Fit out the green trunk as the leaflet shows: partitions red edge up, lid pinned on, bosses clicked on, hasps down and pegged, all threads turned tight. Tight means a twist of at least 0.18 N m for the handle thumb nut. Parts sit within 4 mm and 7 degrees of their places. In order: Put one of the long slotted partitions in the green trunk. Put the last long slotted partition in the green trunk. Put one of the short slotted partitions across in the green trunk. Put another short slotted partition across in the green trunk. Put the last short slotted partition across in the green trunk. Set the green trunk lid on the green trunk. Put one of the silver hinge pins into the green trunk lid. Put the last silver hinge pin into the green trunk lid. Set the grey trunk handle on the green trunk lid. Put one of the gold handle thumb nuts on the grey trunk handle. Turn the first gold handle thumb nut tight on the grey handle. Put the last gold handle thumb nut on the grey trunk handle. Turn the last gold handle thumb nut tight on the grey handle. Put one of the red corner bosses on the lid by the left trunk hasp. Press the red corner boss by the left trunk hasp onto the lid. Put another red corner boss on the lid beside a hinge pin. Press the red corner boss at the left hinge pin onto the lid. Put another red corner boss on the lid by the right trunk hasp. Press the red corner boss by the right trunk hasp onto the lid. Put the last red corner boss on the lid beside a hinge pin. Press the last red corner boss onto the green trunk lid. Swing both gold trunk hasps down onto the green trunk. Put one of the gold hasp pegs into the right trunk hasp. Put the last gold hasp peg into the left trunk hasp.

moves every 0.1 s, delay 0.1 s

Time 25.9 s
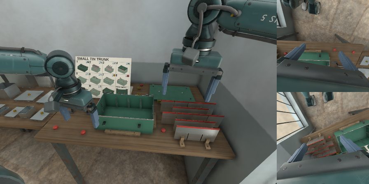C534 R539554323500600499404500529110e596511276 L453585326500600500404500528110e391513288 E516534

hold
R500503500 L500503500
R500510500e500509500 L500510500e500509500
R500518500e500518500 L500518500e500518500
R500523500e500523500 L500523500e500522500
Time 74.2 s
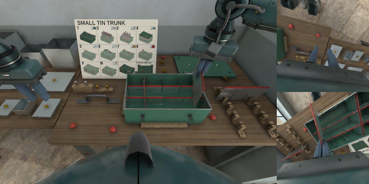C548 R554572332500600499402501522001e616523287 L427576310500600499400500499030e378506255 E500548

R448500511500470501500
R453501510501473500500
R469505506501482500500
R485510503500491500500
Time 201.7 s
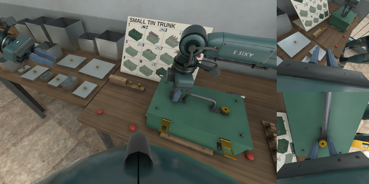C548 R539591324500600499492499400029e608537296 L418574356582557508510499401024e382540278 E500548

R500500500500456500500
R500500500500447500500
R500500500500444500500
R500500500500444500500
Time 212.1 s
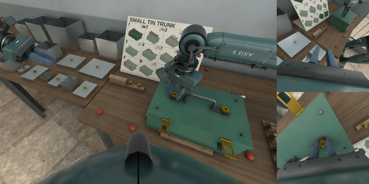C548 R539591324500600499430501572023e608537296 L418573356582557508510499401024e382540278 E500548

R500500500500557500500e500498501
R500500500500556500500
R500500500500556500500
R500500500500556500500
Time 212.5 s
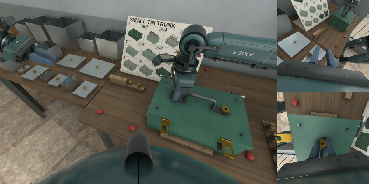C548 R539591324500600499507501600023e608537296 L418573356582557508510499401024e382540278 E500548

R500500500500556500500e500498501
R500500501499556500500
R500500501499555500500
R500500501500556500500
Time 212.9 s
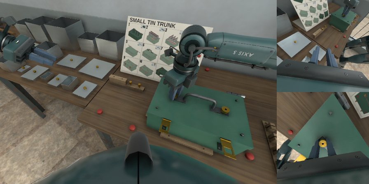C548 R539591324500600499579501561023e608537296 L418573356582557508510499401024e382540278 E500548

R500500501500556500500e500498501
R500500501500556500500
R500500501500556500500
R500500501500556500500
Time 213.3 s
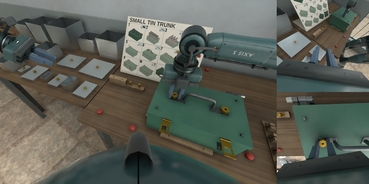C548 R539591324500600499598500481023e608537296 L418573356582557508510499401024e382540278 E500548

R500500501500555500500e501498500
R500500501500557500500 Le500503499
R501500501500556500500
R501500500499552500500
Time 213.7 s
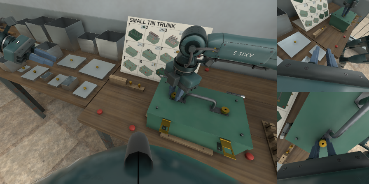C548 R539591324500600499541500409023e608536296 L418573356582557508510499401024e382540278 E500548

R501500500499533500500e499497500
hold
R500500500500502500500
hold
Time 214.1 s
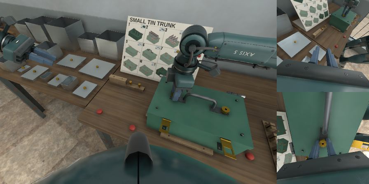C548 R539591324499600499493499400023e608536296 L418573356582557508510499401024e382540278 E500548

hold
R501500500500500500510
R501500500500500500506
hold
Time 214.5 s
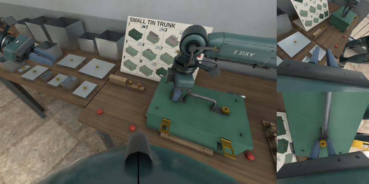C548 R539591324499600500492499400023e608536296 L418573356582557508510499401024e382541278 E500548

hold
R499500500500496500500
R499500500500476500500
R500500500500455500500
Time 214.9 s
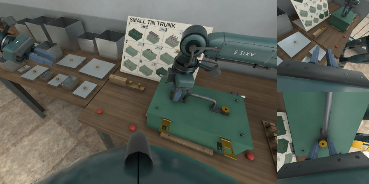C548 R539591324499600500494499400029e608536296 L418573356582557508510499401024e382541278 E500548

R500500500500446500500
R500500500500445500500
R500500500500444500500
R500500500500444500500
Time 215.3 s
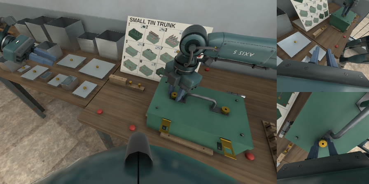C548 R539591324500600499564499423029e608537296 L418573356582557508510499401024e382541278 E500548

R500500500501444500500e500498501
R500500500501444500500
R500499500500444500500
R500500500500444500500
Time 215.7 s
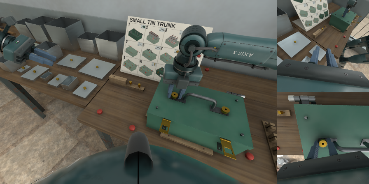C548 R539591324500600499599500486029e608537296 L418573356582557508510499401024e382541278 E500548

R500500500500444500500
R500500500500444500500
R500500500500445500500e500498501
R500500500500445500500
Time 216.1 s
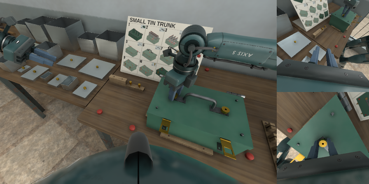C548 R539591324500600499568501573029e607537296 L418573356582557508510499401024e382541278 E500548

R500500500500444500500
R500500500500444500500
R500500500500444500500
R500500500500444500500
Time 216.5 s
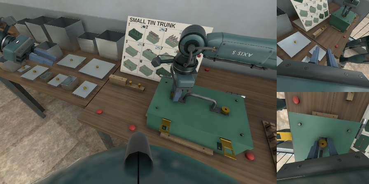C548 R539591324501600499491501600029e607537296 L418573356582557508510499401024e382541278 E500548

R500500500500445500500e501498500
R500500500500444500500
R500500500500444500500
R500500500500444500500
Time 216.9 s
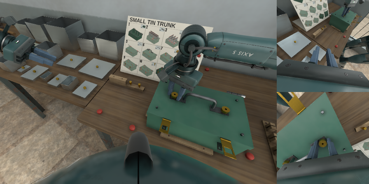C548 R539591324501600500420501559029e608537296 L418573356582557508510499401024e382540278 E500548

R500500500500445500500
R500500500500444500500
R501500500500444500500e500498500
R501500500500447500471
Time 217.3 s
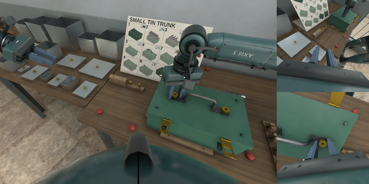C548 R539591324500600500400500490029e608538296 L418573356582557508510499401024e382540278 E500548

R500500500500467500500
hold
hold
R500500500500504500500
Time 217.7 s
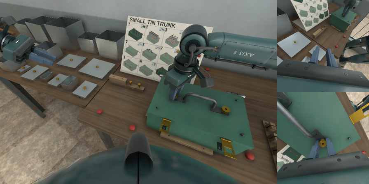C548 R539591324500600499424500435023e608537296 L418573356582557508510499401024e382540278 E500548

R500500500500523500500
R500500500500544500500
R500500500500554500500
R500500500500556500500e499497501
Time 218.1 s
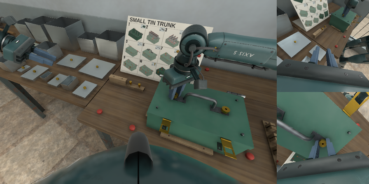C548 R539591324500600500407500464023e608537296 L418573356582557508510499401024e382540278 E500548

R500500500500556500500
R500500500500555500500
R500500500499556500500
R500500500499556500500
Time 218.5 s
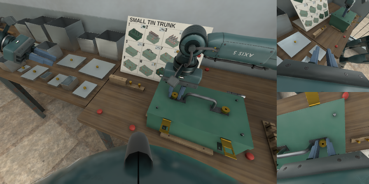C548 R539591324500600500411501546023e608537296 L418573356582557508510499401024e382540278 E500548

R500500500500555500500e501498500
R500500500500556500500
R500500500500557500500
R500500500500556500500
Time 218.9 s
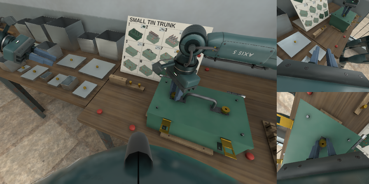C548 R539591324500600499476501597023e608537296 L418573356582557508510499401024e382540278 E500548

R500500500500556500500e499498501
R500500500499555500500
R500500500499556500500
R500500500499556500500
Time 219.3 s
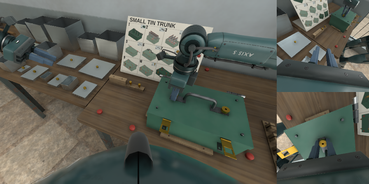C548 R539591324500600499547501588023e608537296 L418573356582557508510499401024e382540278 E500548

R500500500500556500500
R500500500500556500500e500498501
R500500500500556500500
R500500500499556500500
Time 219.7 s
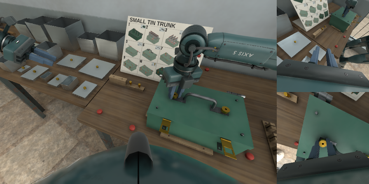C548 R539591324500600499597500523023e608537296 L418573356582557508510499401024e382541278 E500548

R500500500499557500500
R500500500500556500500e500498501
R500500500500555500500
R500500500500556500500
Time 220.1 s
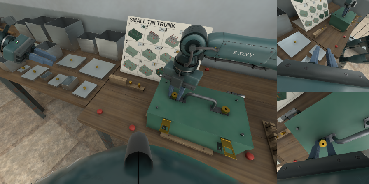C548 R539591324500600499582500442023e608537296 L418573356582557508510499401024e382540278 E500548

R500500500500556500500
R500500500500552500500e500497501
R500500500500532500500
R500500500500512500500
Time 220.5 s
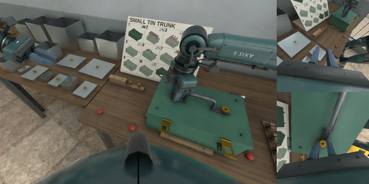C548 R539591324500600499512500401023e608537296 L418573356582557508510499401024e382540277 E500548

hold
hold
R500500500500500500510
R500500500500500500506
